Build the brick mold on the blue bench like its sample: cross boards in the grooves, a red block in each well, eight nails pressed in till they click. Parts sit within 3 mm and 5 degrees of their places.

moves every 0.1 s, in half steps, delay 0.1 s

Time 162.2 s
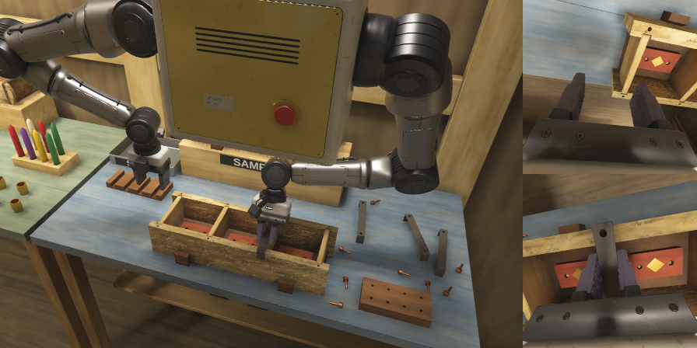C537 R508700435488591459404500529022e593644442 L430681471500600500596500471061e363587469

hold
hold
R500502500502500501510
hold
hold
R500502500501500498500
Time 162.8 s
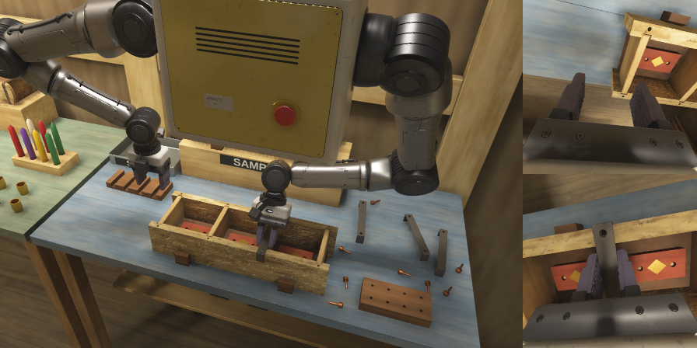C537 R508702435487591460404499529022e593644442 L430681471500600500596500471061e363587469

hold
hold
R500492500
R500476500
R507458500e514488511
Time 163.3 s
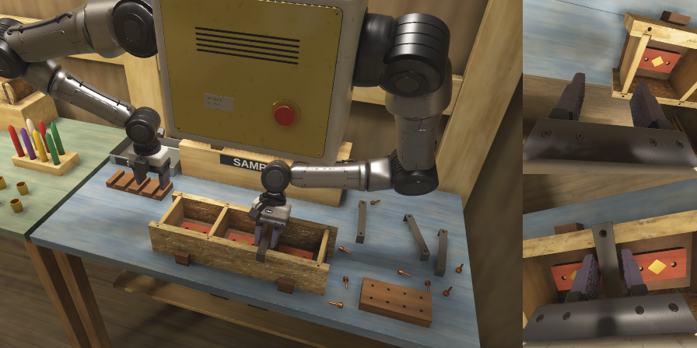C537 R508701435488591460404500529032e593644442 L430681471500600500596500471061e363587469

R519444500e527482514
R546450502500502500504
R577474505
R602494506
R612504505500502500500
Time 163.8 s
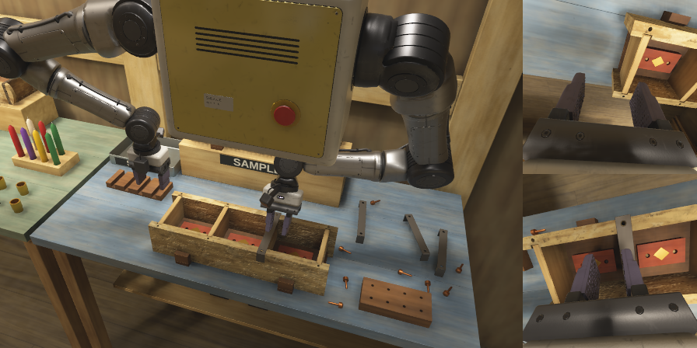C537 R517690436487591460405500530032e604639442 L430681471500600500596500471061e363587469

R613506506
R615506504498502499500e588440463
R613506506498502499500e581436463
R613506506500502500500e574436456
R613508506500502500500e566438453
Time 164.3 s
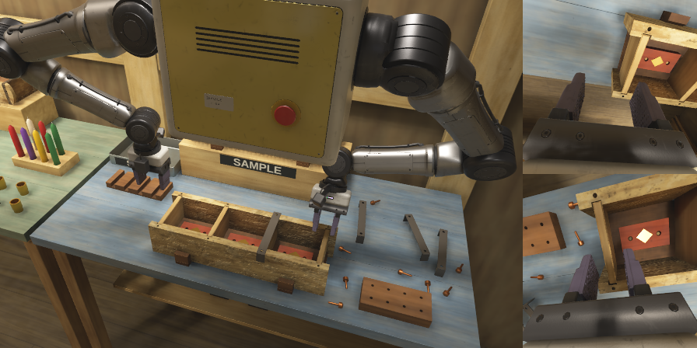C537 R548691437487591460405500532036e628624432 L430681471500600500596500471061e363587469

R613506506500502500500e559438454
R612506505500502500500e550440453
R613506506e541442455
R612506505500502500500e535446458
R613506506501504498500e530450462
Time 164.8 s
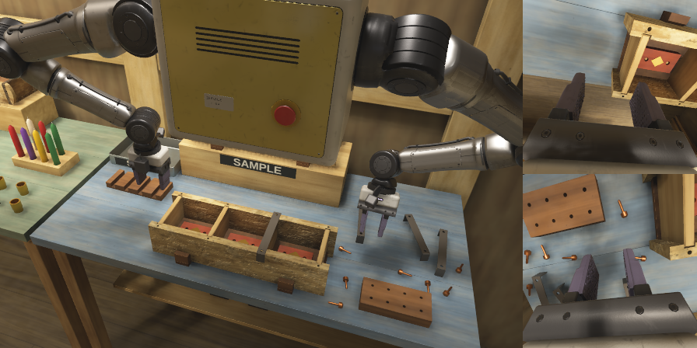C537 R579693439485591460406499533036e643607419 L430681471500600500596500471061e363587469

R613506506
R612506505498502499500
R611506507
R613506506500502500500
R607512505
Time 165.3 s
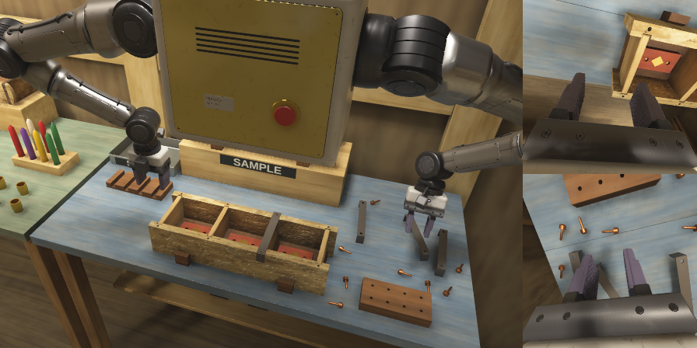C537 R609695440485591460407500536036e650596410 L430681471500600500596500471061e363587469

R593522505501502498500
R565540505
R534558502
R509560501500500500500
R500544500e488526523
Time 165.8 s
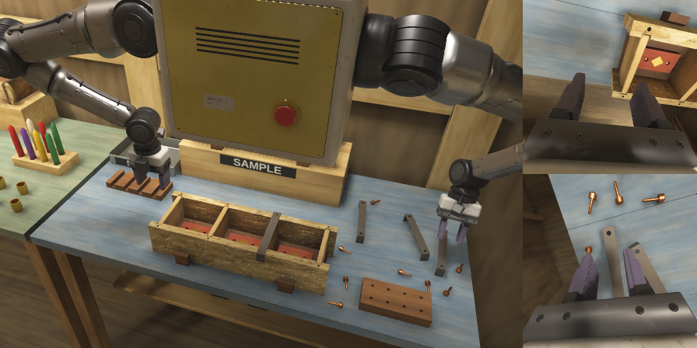C537 R631703441484591461407500537036e649597410 L430681471500600500596500471061e363587469

R500524500
R502508501
hold
hold
hold
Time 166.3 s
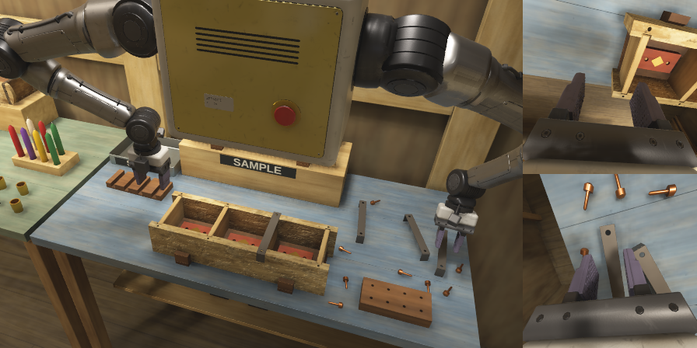C537 R631709441484591461407500537036e647601413 L430681471500600500596500471061e363587469

R500512500
R500528500
R497540501
R499546502
R500538500
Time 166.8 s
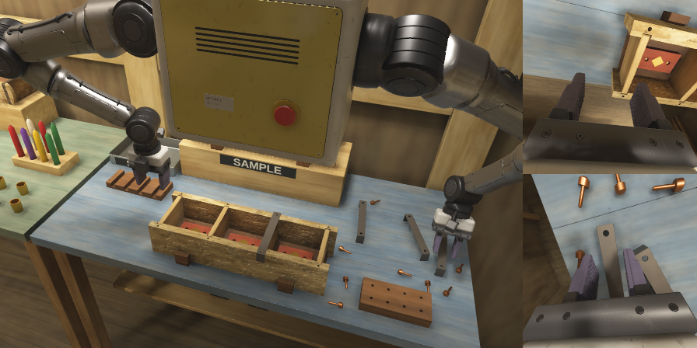C537 R631716441484591461407500537036e645605415 L430681471500600500596500471061e363587469

R500526500500500500464
R500512500
hold
hold
hold
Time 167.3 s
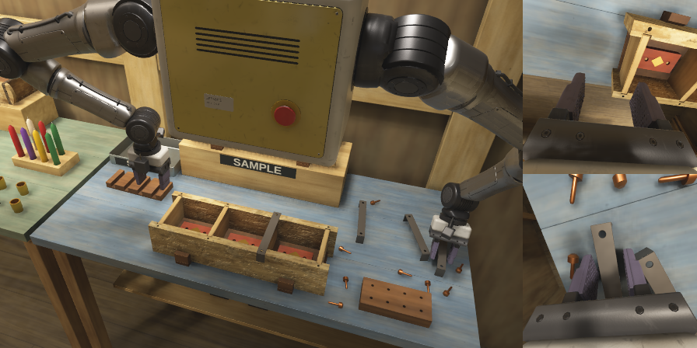C537 R630721441484591461407500537033e643609417 L430681471500600500596500471061e363587469

hold
hold
hold
R500496500
R500484500
R494466499
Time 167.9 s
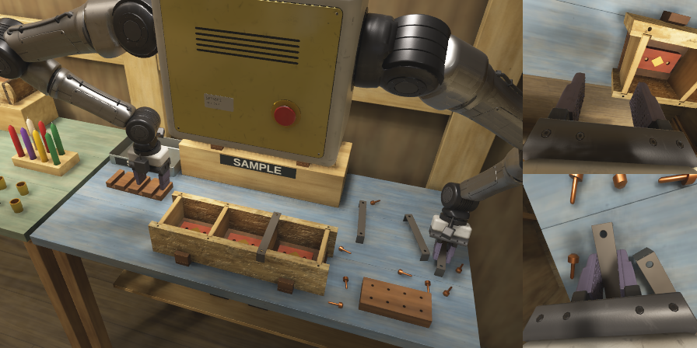C537 R630721441484591461407500537022e643609417 L430681471500600500596500471061e363587469

R471444494
R445430490500498500500
R418436485
R402452480499498502500
R391462478499496502500e501496503
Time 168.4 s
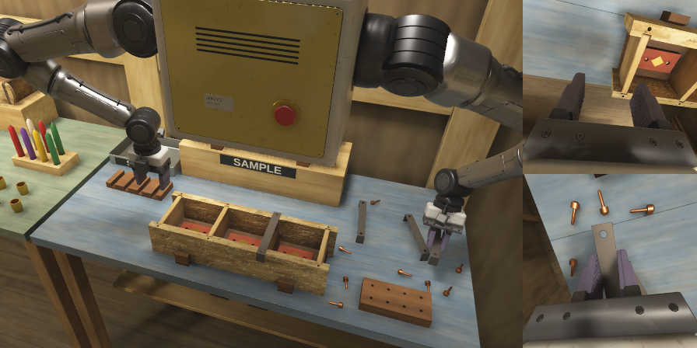C537 R620706439485591461407500536022e648600411 L430681471500600500596500471061e363587469

R391468478
R390470480500498500500
R390472477500498500500
R389472479500496500500
R389472479
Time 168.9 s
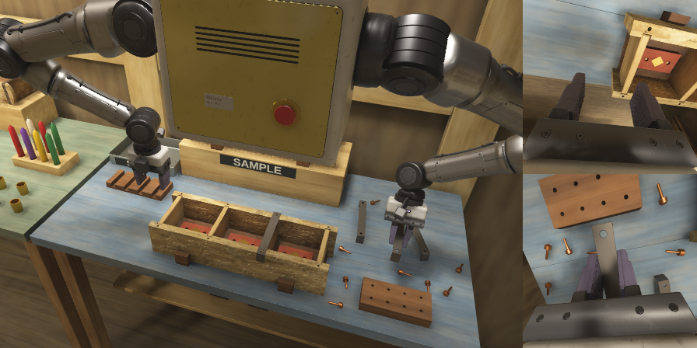C537 R590697433486591461406500534022e646603413 L430681470500600500596500471061e363587469

R390470480499498502500e473544533
R390470477499498502500e465550537
R390474480500496500500e455558538
R391480478e447564538
R404494481500498500500
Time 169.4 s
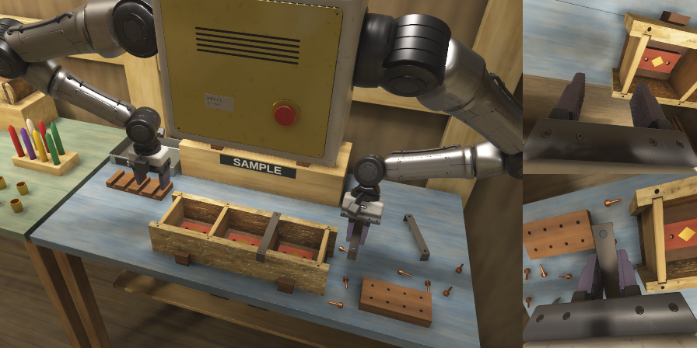C537 R560690428487591460405500531022e637616421 L430681471500600500596500471061e363587469

R422508485500498500500
R452516490
R479520496
R496514500
hold
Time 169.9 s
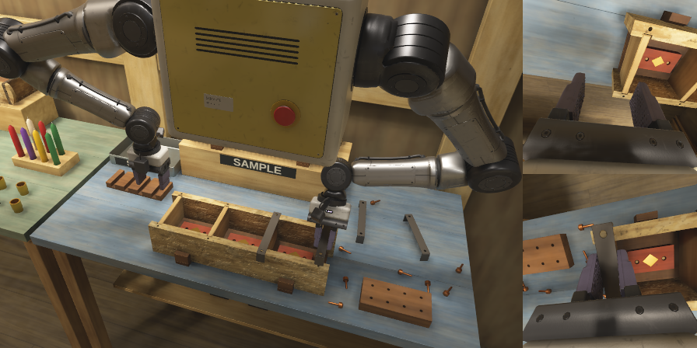C537 R543692424488591460405500530022e626629427 L430681471500600500596500471061e363587469

R500500500
hold
R500500500
R500506500
R500512500
R500516500
